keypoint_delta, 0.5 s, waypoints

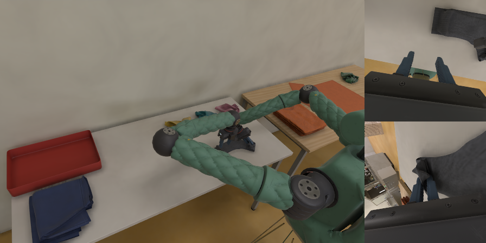R 581 1160 1181, 72 64 -25, -61 77 21, 10. L 350 1028 1028, 0 100 0, 87 0 49, 50. Base. Camera 1990, 6 65 76, 100 -9 0

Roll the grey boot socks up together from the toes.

R494485502509489497492510503 L501500500499500501499500501 B500500500
